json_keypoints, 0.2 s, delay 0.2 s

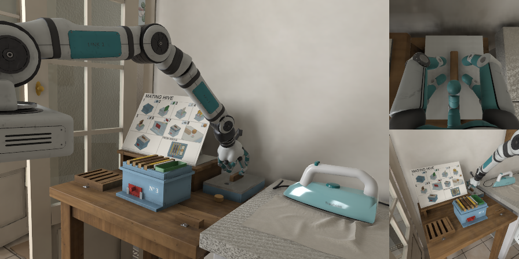R 881 119 888, 55 16 -82, -47 -75 -46, 41, tips 0 -39 147, 37 -12 147, 15 21 146, 12 -17 93, -25 -8 147. Base. Camera -25 -698 1227, 63 76 -15, 77 -63 5
{"arm": {"points": [815.1, 99.3, 986.4, 895.0, 141.6, 901.7, 866.4, 95.6, 873.7], "thumb": [0.0, -38.5, 146.5], "index": [37.1, -12.0, 146.5], "middle": [15.4, 20.9, 146.4], "ring": [12.3, -17.0, 93.3], "little": [-24.6, -8.0, 146.5]}, "base": [0.0, 0.0, 0.000]}

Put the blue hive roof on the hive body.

{"arm": {"points": [815.1, 99.7, 983.2, 895.3, 142.1, 898.9, 866.8, 95.8, 870.7], "thumb": [0.0, -38.4, 146.8], "index": [37.3, -11.8, 146.6], "middle": [15.1, 21.5, 146.5], "ring": [12.3, -17.1, 93.1], "little": [-25.0, -7.8, 146.7]}, "base": [0.0, 0.2, 0.000]}
